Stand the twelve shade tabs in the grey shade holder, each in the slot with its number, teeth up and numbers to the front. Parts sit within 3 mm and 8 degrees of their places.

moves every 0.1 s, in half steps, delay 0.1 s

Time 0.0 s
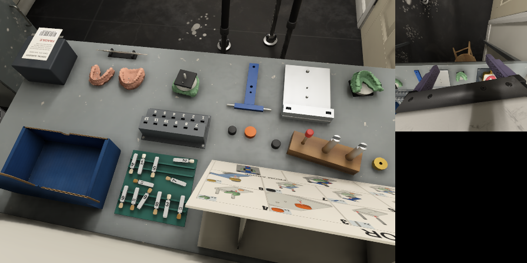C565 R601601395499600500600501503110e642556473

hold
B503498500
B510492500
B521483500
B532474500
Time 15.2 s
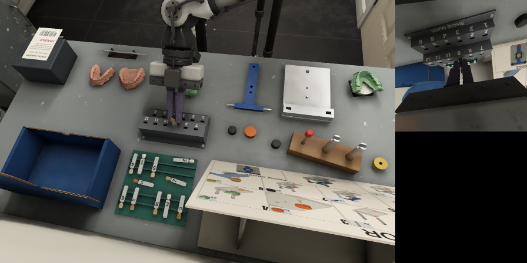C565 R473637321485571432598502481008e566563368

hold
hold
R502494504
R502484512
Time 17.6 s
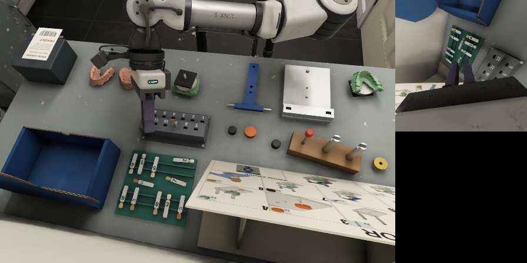C565 R461625310488577437443546568012e554604362

R496502496511442548500
R492502492509456534500e482514496
R486510486506466528500e484498492
R478522478504468524500e480508494
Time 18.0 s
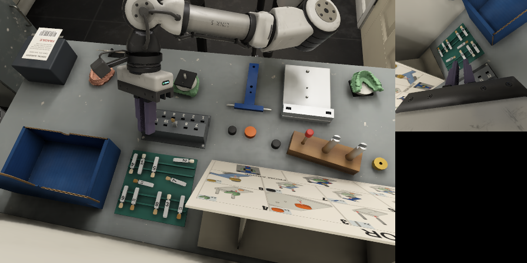C565 R460625308488577438414523545012e550609362

R472540472504468524500e466528499
R470558470506470524500
R476566472506472524500
R480566478504476520500
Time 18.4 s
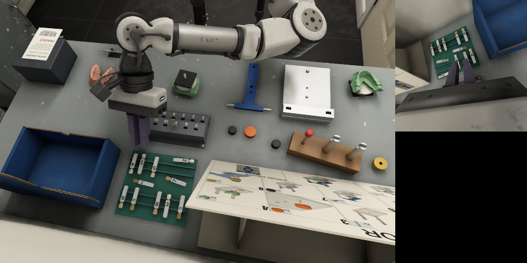C565 R454636303488578439404506526012e544616362

R488552486502484514500
R492536494500492506500
R498520498
R498510500
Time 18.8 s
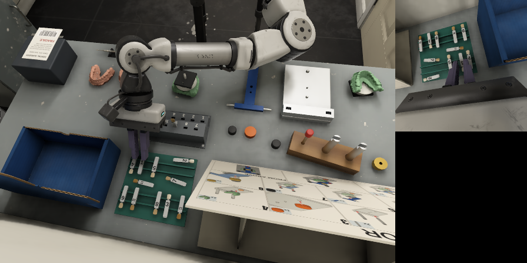C565 R453644301489578439402500518012e542621364

R500504500
hold
hold
hold
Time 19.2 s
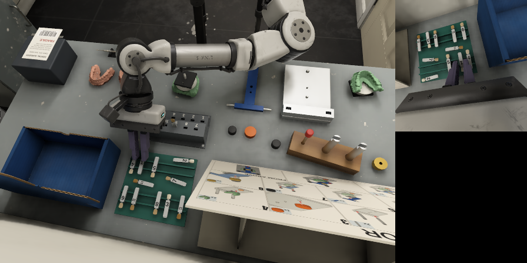C565 R453644301489578439402500518012e542621364

hold
hold
hold
hold
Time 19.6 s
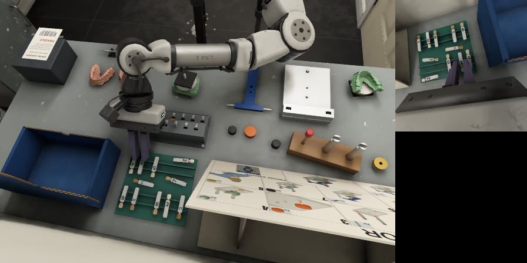C565 R453644301489578439402500518012e542621364

R500502490500498502488
R498506480500496502500
R498508476
R496510480500498500500
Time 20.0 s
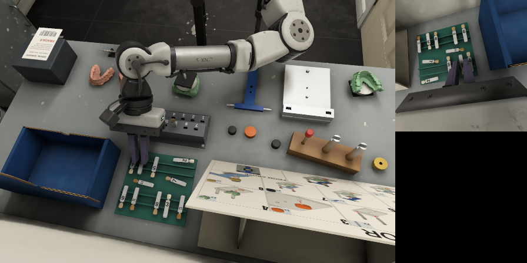C565 R452645298489578439401499516004e541621364

R498508488500498500500
R498508496
R500504500
hold
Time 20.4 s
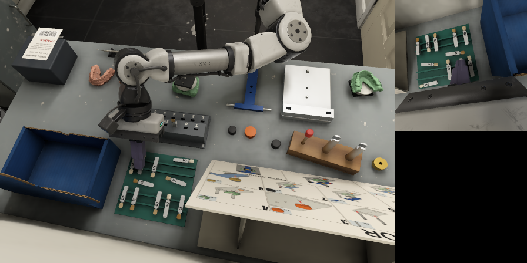C565 R452646296490578438401499516000e540621363

R502502500
R504502500
hold
R504502498
